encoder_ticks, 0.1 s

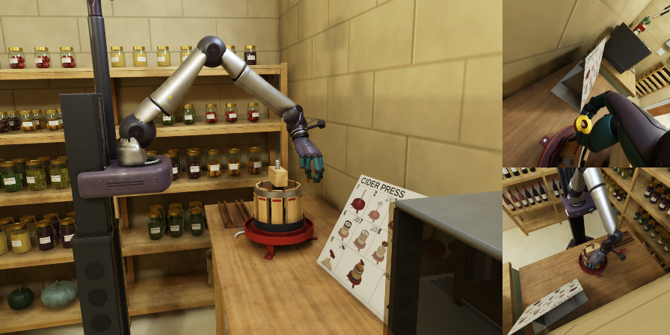R joints -1 46 2 82 -47 58 111, 625 -87 233, 0 0 -100, 16 -99 0, 30, tips 15 25 124, 24 69 126, 6 70 125, -10 41 57, -22 41 51. Torso joints 813. Base. Camera 199 -1204 515, 19 96 -20, 98 -20 -3
2033,2567,2066,2977,1519,2703,3311,30,15,25,124,24,69,126,6,70,125,-10,41,57,-22,41,51,813,0,0,2048

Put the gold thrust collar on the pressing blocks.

2039,2409,2081,3132,1490,2640,3231,15,16,35,122,23,64,124,6,65,123,-10,43,56,-21,41,52,813,0,0,2048
